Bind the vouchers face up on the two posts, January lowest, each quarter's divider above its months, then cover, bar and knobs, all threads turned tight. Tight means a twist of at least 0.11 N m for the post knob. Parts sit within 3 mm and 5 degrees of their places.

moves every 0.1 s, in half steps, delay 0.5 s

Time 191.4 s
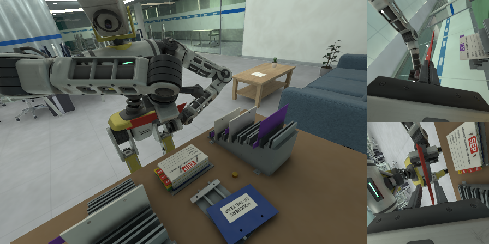C533 R474562361473570567529572437030e417518332 L465575372454455423528575440001e540572458

R515578521487506474500 L515548506531490519500
R516590526486508470495 L515548506529490517500
R517594527486508470500 L513548507529490517500e494506512
R519592526484506471500e484524493 L513550507528490519500e496506508
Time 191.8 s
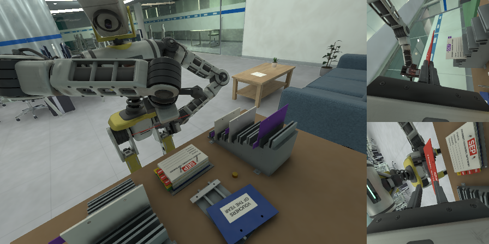C533 R474566363477572566531569435027e415519331 L465586377465466413522588457001e538576464

R518578522486506473500e488520494 L517554502525490515500
R514564520490506478500e492520496 L517552499520492512500
R509548514493504482500 L513542494513494507500
R506532508496502488497 L511532491508498504500
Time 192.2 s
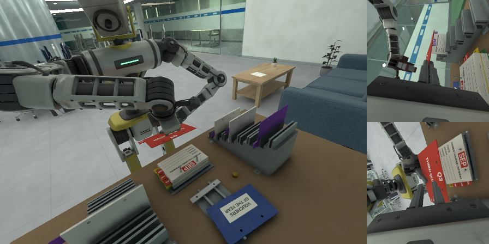C533 R477584368495580559540556428022e410526329 L469597378475484405512597480001e537578469

R504514505 L505516493
R501506502499502498500
L500500500
hold
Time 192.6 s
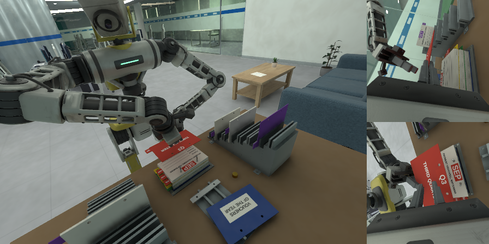C533 R481600373512585551546541421022e408530328 L472609378483498402502600498001e536580469

hold
hold
hold
R497492487497498500500 L510502490500498500500
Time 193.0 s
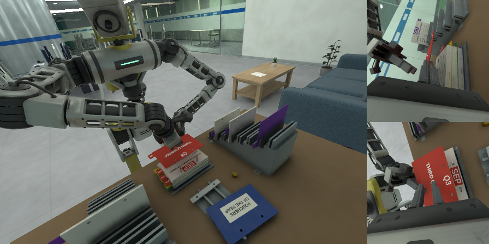C533 R481603373516585550547538420019e408531328 L473611377483500401501600500001e535580469

R493484472494498502500 L518506478
R487472452490496503500 L518510478
R483464434487496503500 L515514483
R478454420483496504500 L508518491
R477448411481494505500 L500518497
R474446405481492505500 L498518501
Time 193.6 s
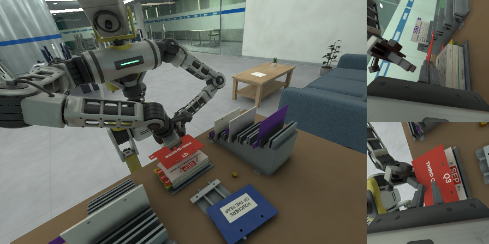C533 R481601370515586548547536420019e406529327 L475612375484500401501600500001e536580468

R470450403481492505500e477460503 L500518500
R465454402478494505500e477464503 L500510500
R460458403478494505503e471472503
R453466404479494506500
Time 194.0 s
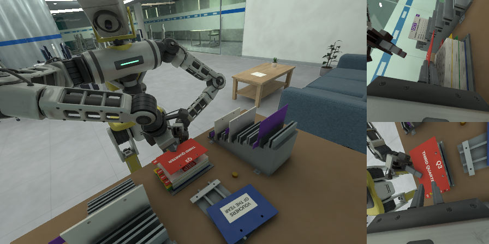C533 R476592353511592537550527418019e401522327 L477616373484500401501600500001e535581466

R446474405479494506500 L500500500
R440482407480494504500
R435488411480494504504
R436496421483494504500
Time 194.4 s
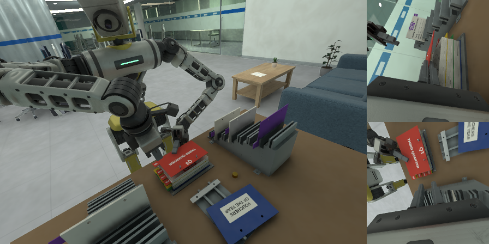C533 R469581332506597523553516417022e394515327 L477618373484500401501600500001e534581466

R443500436485496504500e468496502
R458502454490498503500
R473502470494498502500
R487500484
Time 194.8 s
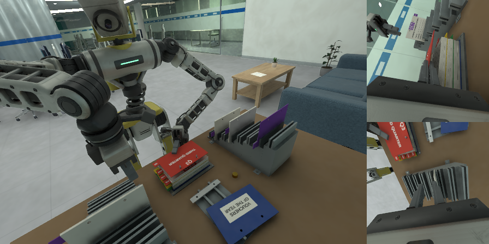C533 R455577311502600508557506418026e386513328 L477618373484500401501600500001e534581466

R496500495498500501500
hold
hold
R503516503 L500500500500500500510
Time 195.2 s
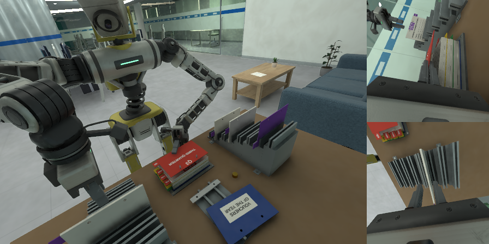C533 R446577301500600501559500419026e380513328 L477618373484500401501600500001e534581466

R507532505 L500500500500500500509
R505554503
R501566502
R498558501499500498500 L497500505
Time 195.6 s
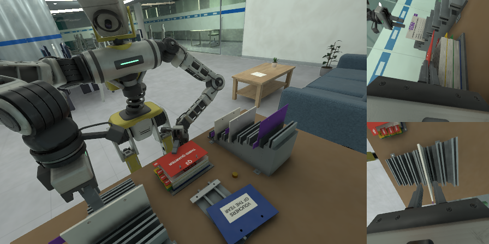C533 R445577300500600500559500419026e380513328 L477618373484500401501600500001e534581466

R500540500499500498474 L492500512
R501518502 L485498520
L482498525500500500504
L477494529497502500500
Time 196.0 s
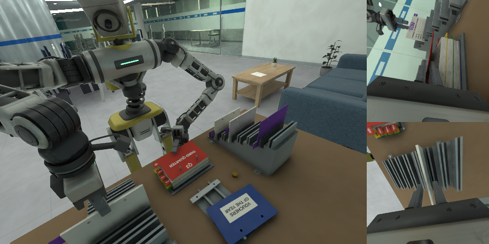C533 R446588301499600500559500419026e381517327 L477618373484500401501600500010e534581466

R500498500 L474486529493502498500
R500496500 L480474516489504493500
R500492500 L488464502484506490505e508492491
R500480500 L492460493480506488500
